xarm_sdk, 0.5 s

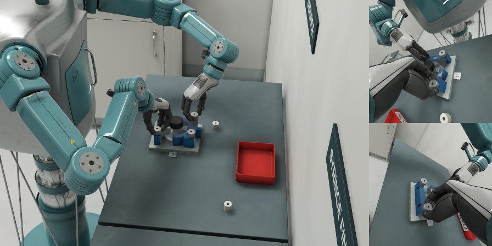R 367 -43 71, 0 -1 -100, 61 79 -1, 17, tips 15 31 124, 24 63 125, 6 62 125. L 473 46 71, 1 1 -100, 67 74 1, 16, tips 15 -31 124, 24 -63 125, 6 -63 125. Base. Camera 600 -1296 1062, -9 79 -61, 99 12 0
right.set_servo_cartesian([366.7, -42.8, 71.3, -179.4, 0.4, 142.6])
right.set_gripper_position(148)
right.move_thumb(15.4, 30.9, 124.2)
right.move_index(23.8, 62.7, 125.4)
right.move_middle(5.9, 62.5, 124.6)
left.set_servo_cartesian([472.9, 46.2, 70.7, 179.4, -0.1, 137.7])
left.set_gripper_position(144)
left.move_thumb(14.5, -31.4, 123.9)
left.move_index(24.2, -62.9, 125.4)
left.move_middle(5.9, -62.5, 125.0)
base.move(0.0, 0.0, 0.0)

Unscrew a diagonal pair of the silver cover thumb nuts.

right.set_servo_cartesian([368.3, -42.7, 71.5, -180.0, 0.1, 196.2])
right.set_gripper_position(14)
right.move_thumb(16.4, 47.4, 119.4)
right.move_index(22.1, 53.9, 123.0)
right.move_middle(5.5, 55.9, 122.2)
left.set_servo_cartesian([473.1, 45.8, 70.7, 179.8, 0.2, 192.3])
left.set_gripper_position(15)
left.move_thumb(16.6, -47.3, 118.7)
left.move_index(22.4, -53.7, 122.6)
left.move_middle(5.5, -54.3, 121.7)
base.move(-0.1, 0.0, 0.0)
